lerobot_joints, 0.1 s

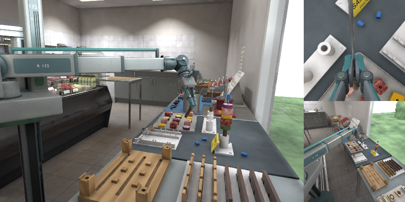R joints -63 92 183 183 -34 -87 -98, 541 698 962, 54 -17 -83, -31 -95 0, 2. Torso joints 632. Base. Camera 1110 -116 1167, -71 67 -20, 68 73 3
{"j1.pos": -63.4, "j2.pos": 92.0, "j3.pos": 183.1, "j4.pos": 182.5, "j5.pos": -33.9, "j6.pos": -86.8, "j7.pos": -98.4, "grip.pos": 2, "t1.pos": 631.9, "forward.pos": 0.0, "left.pos": 0.0, "turn_left.pos": 0.0}

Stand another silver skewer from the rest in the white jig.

{"j1.pos": -66.2, "j2.pos": 91.0, "j3.pos": 188.8, "j4.pos": 188.3, "j5.pos": -43.2, "j6.pos": -81.0, "j7.pos": -100.8, "grip.pos": 0, "t1.pos": 632.0, "forward.pos": 0.0, "left.pos": 0.0, "turn_left.pos": 0.0}
